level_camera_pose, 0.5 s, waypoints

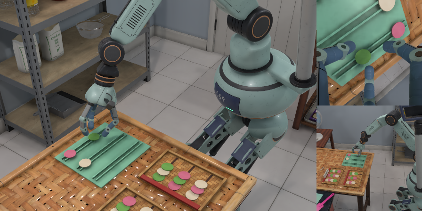R -200 780 959, -24 92 -32, -97 -19 17, 51, tips 0 -34 146, 29 17 146, -29 17 147. Base. Camera 853, 0 58 81, 100 0 0
R450695490476592468403481517051t500500500i500500500m500500500 B500500500

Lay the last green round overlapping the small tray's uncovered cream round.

R447697492475592468404480518051t500499500i499499500
